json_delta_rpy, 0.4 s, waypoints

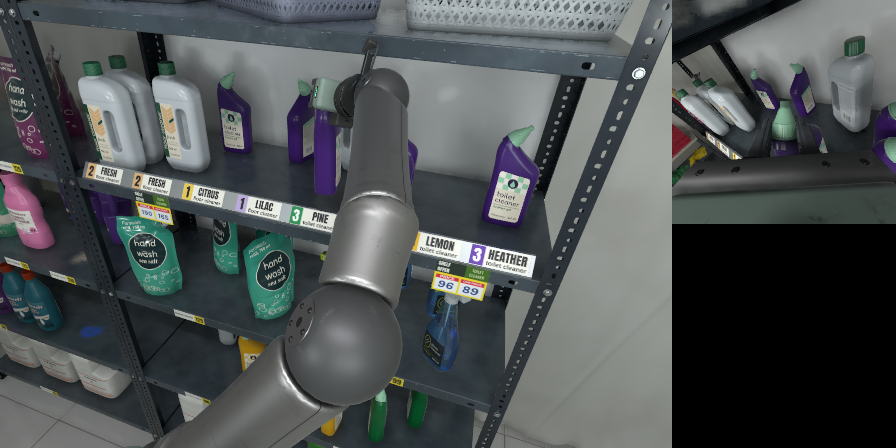R 588 -12 1011, 71 64 -29, 58 -77 -27, 29. Base. Camera -143 -283 1240, 80 26 -54, 33 -94 3

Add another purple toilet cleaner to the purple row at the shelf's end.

{"arm": {"position": {"x": -36.2, "y": -106.4, "z": 20.6}, "rotation": {"roll": -0.3, "pitch": -0.4, "yaw": -19.2}, "grip": 0.00}, "base": {"forward": 0.0, "left": -0.2, "turn_left": 0.0}}
